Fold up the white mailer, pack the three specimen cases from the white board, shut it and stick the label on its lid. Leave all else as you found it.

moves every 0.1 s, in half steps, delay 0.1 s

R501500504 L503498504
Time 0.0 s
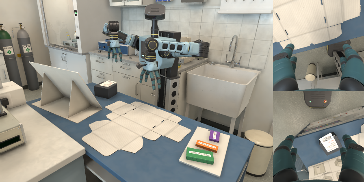C522 R464574591500600500551500414112t519434631i519566631m481566631r481434631e447531665 L521592507500600500448500586112t519566631i519434631m481434631r481566631e595547526

R501494504 L503492504
R501480504e502482498 L503480504e498478500
R500462502e502466498 L500462502e498460500
R500448502e502452498 L503448504e498446500
R503446504e500448498 L503446504e498444500
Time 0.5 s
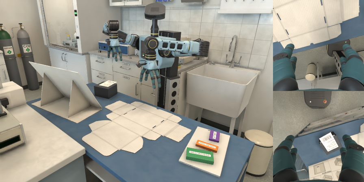C522 R464571591500600500551500414112t519434631i519566631m481566631r481434631e447529665 L521589507500600501448500586112t519566631i519434631m481434631r481566631e595545526

R503456504e498454498 L503456504e500454500
hold
hold
hold
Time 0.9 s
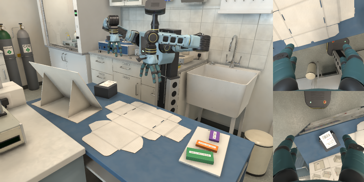C522 R464564591500600500551500414112t519434631i519566631m481566631r481434631e447521665 L521582507500600501448500586112t519566631i519434631m481434631r481566631e595537526

hold
L501496504
hold
R501498504
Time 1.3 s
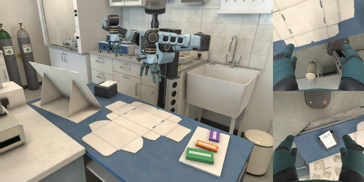C522 R464564591500600500551500414112t519434631i519566631m481566631r481434631e447521665 L521582507500600501448500586112t519566631i519434631m481434631r481566631e595537526

B500501500
B501505502
B503513506
L504500499 B505522511
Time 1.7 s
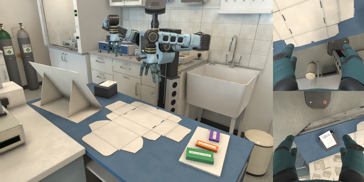C522 R464564590500600500552500414112t519434631i519566631m481566631r481434631e447521664 L522581507500600500448500586112t519566631i519434631m481434631r481566631e595537525

B506531514
B507538517
B508544520
B509549523
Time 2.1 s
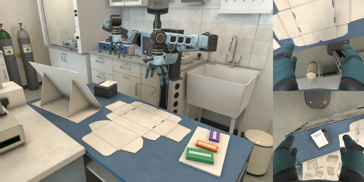C522 R470564575500600500555500416112t519434631i519566631m481566631r481434631e451521648 L531582494500600500445500584112t519566631i519434631m481434631r481566631e604537516

B510554524
B511558526
B511560527
B511560528
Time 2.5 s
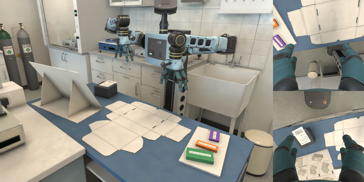C522 R482564552500600500560500420112t519434631i519566631m481566631r481434631e459521620 L548582475500600500440500580112t519566631i519434631m481434631r481566631e622537498

B511560527
B511558527
B510555525
B510551523
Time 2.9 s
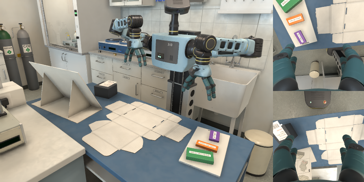C522 R500564522500600500566500425112t519434631i519566631m481566631r481434631e471521588 L572582450500600501434500575112t519566631i519434631m481434631r481566631e643537480

B509546521
B508539518
B506532515
B505525511
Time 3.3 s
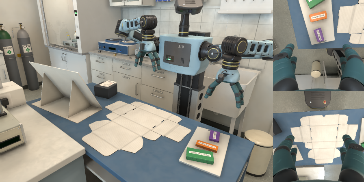C522 R516564499500600500571500430112t519434631i519566631m481566631r481434631e482521565 L593582432500600501429499570112t519566631i519434631m481434631r481566631e661537468

B503517508
B502508504
hold
hold
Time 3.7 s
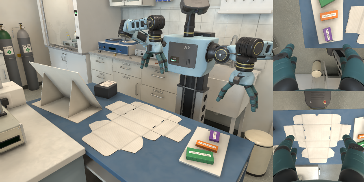C522 R524564488500600500573500432112t519434631i519566631m481566631r481434631e487521556 L603582424500600501427499568112t519566631i519434631m481434631r481566631e668536463

hold
hold
hold
E496501
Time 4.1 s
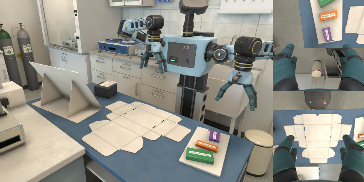C522 R523564489500600500573500432112t519434631i519566631m481566631r481434631e487521555 L602581425500600500427500568112t519566631i519434631m481434631r481566631e667537463

E477505
E447511
E412518
E384523
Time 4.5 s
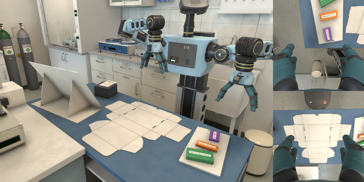C522 R524564489500600500573500432112t519434631i519566631m481566631r481434631e487521555 L602582424500600501427500568112t519566631i519434631m481434631r481566631e668537463

E369526
E372526
E390522
E423516
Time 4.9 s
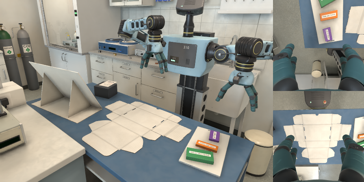C522 R524564489500600500573500432112t519434631i519566631m481566631r481434631e487521555 L602582424500600501427500568112t519566631i519434631m481434631r481566631e668537463

hold
hold
hold
hold
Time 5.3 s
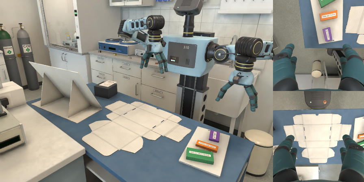C522 R524564489500600500573500432112t519434631i519566631m481566631r481434631e487521555 L602582424500600501427500568112t519566631i519434631m481434631r481566631e668537463

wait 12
R500504506501496501500
R498528510503478509500
R499568517505444520500e491544484
R505612528507402531500e484580474
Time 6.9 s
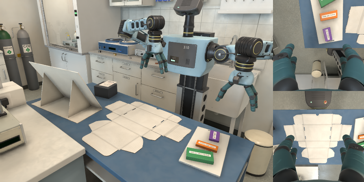C522 R524565489499600501575501434112t519434631i519566631m481566631r481434631e487521555 L602582424500600501427500568112t519566631i519434631m481434631r481566631e668537463

R517640536508364541500e483612467
R534646540505338547500e487632468
R555626539501330545500e494644473
R571596538496340542500e501638483 Le501496501
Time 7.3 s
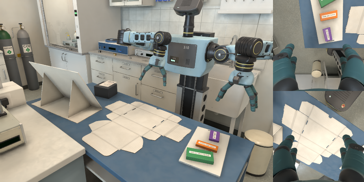C522 R524581493482598499596517480112t519434631i519566631m481566631r481434631e484536551 L602582424500600501427500568112t519566631i519434631m481434631r481566631e668537463

R571560532490366534500e507618490
R558534525491404522500e506584497
R535514514492446512500e507552499
R515504508
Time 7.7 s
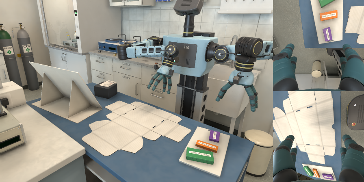C522 R535597498470592474570540560112t519434631i519566631m481566631r481434631e485555549 L602582424500600501427500568112t519566631i519434631m481434631r481566631e668536463

R504500504499492501500
R501500504
hold
hold
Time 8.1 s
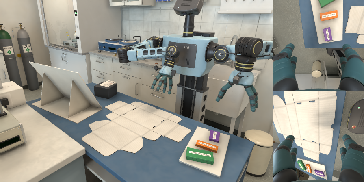C522 R537598498472591469562542567112t519434631i519566631m481566631r481434631e485558549 L602582424500600501427500568112t519566631i519434631m481434631r481566631e668536463

hold
hold
R498498504
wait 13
L498500504501498501500
L491506508504494507500
L477514513509486516500e504518499
L460522521517474528500e503526497
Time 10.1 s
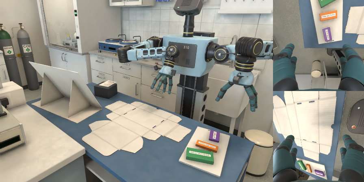C522 R537598499472591469562542566112t519434631i519566631m481566631r481434631e485558549 L602582425499600501426498567112t519566631i519434631m481434631r481566631e668537463

L438528527527464541500e507538499
L415530535539452551500e504550496
L389524542553440560500e502564493
L365514549570430566500e493576487
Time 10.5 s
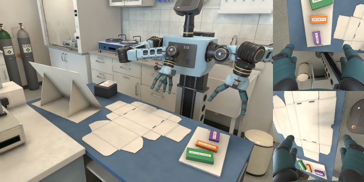C522 R537598499472591469562542566112t519434631i519566631m481566631r481434631e485558549 L593586428480597512418476552112t519566631i519434631m481434631r481566631e668542463

L341496552589420570500e482586484
L320474553609416568500e471592480
L301450553632414563500e450594473
L284424550656414557500e428592466
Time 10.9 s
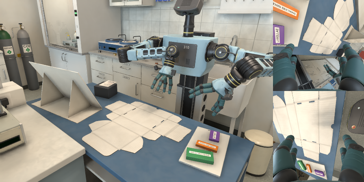C522 R537598499471591469562542566112t519434631i519566631m481566631r481434631e485558549 L569587436439572532423436498112t519566631i519434631m481434631r481566631e666554461

R498500504 L275404542676420549500e409588464
L277390533688428541500e391584465
L290384520688436535500e382574470
L316388510683444530500
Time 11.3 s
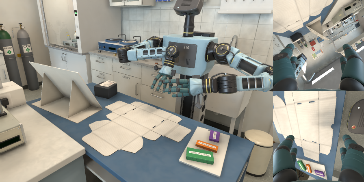C522 R537598499471591469562542566112t519434631i519566631m481566631r481434631e485558549 L534572443408516537460459418112t519566631i519434631m481434631r481566631e654569455

L343400501674448526500
L373420498670452522500
L398444499669454518500e381564512
L419476507668458511500e382562522
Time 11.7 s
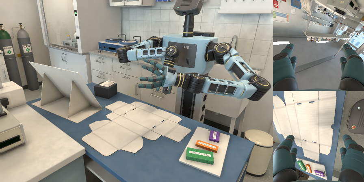C522 R537598499471591469562542566112t519434631i519566631m481566631r481434631e485558549 L506555442402479504487545412112t519566631i519434631m481434631r481566631e635578452

L437506523665460505500e381556531
L452538545664464495500e383546538
L462570571663466485500e384534539
L469604596665468469500e384514537
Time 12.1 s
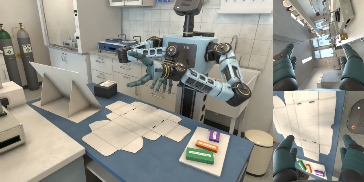C522 R537598499471591469562542566112t519434631i519566631m481566631r481434631e485558549 L495554443406490466497598479112t519566631i519434631m481434631r481566631e617587456

L474640616665466448500e384484525
L487662618656460429500e392450507
L508662597635452419500e408422492
L532640558611444416500e427402480
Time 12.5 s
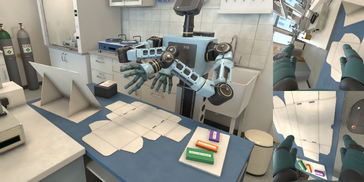C522 R537598499471591469562542566112t519434631i519566631m481566631r481434631e485558549 L490575458418545465513575565112t519566631i519434631m481434631r481566631e600587460

L552608518589434420500e447400478
L566574488572428425500e463398477
L570542473559426434500e470404482
L568516467546428444500e476412486
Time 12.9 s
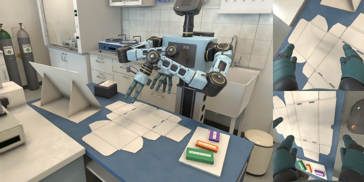C522 R537598499472591469562542566112t519434631i519566631m481566631r481434631e485558549 L495595466451585480510528595112t519566631i519434631m481434631r481566631e590572457

L562498467536432453500e481422491
L552486471528438460500e487432495
L543480476521448470500e492444497
L533480483516460477500e494460500
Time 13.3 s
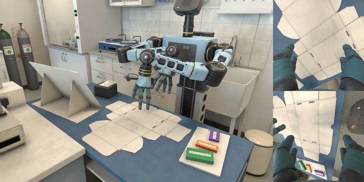C522 R537598499472591469562542566112t519434631i519566631m481566631r481434631e485558549 L506598461486599492477504597112t519566631i519434631m481434631r481566631e588560455

L523484490510472485500e493474501
L514490495e496486501
L507494499e496492501
Le500492500
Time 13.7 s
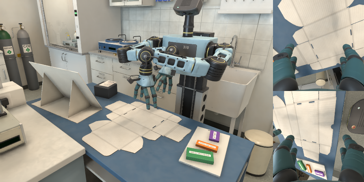C522 R537598499472591469562542566112t519434631i519566631m481566631r481434631e485558549 L511596458499600500456500590112t519566631i519434631m481434631r481566631e587554455

hold
hold
hold
hold
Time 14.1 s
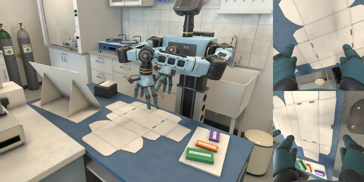C522 R537598499472591469562542566112t519434631i519566631m481566631r481434631e485558549 L512595458500600500455500589112t519566631i519434631m481434631r481566631e587553455

hold
hold
L501498504
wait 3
R503510500t500507500i500493500m500493500r500507500e496488501 L503516500
R504524502t500512500i500488500m500488500r500512500e496482501 L503536497500498500500
R506542500t500511500i500489500m500489500r500511500e499476499 L505562493
